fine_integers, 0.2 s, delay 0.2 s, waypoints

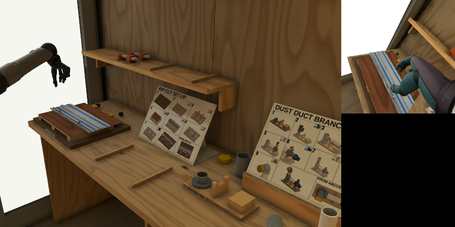R 702 112 297, -2 15 -99, 80 59 7, 46, tips 15 16 124, 24 77 125, 6 78 126, -10 40 66, -22 39 60. Base. Camera -14 -1583 811, 62 69 -37, 75 -67 -1
70196,11228,29699,-13707,-27194,-1896,4622,1519,1620,12420,2375,7726,12528,642,7757,12553,-988,4027,6597,-2166,3904,5997,0,0,0

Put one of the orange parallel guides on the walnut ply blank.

70070,10722,32131,-16451,-25263,-2177,4649,1532,1596,12420,2372,7765,12528,638,7720,12583,-1071,4030,6598,-2145,3905,6011,-8,3,0
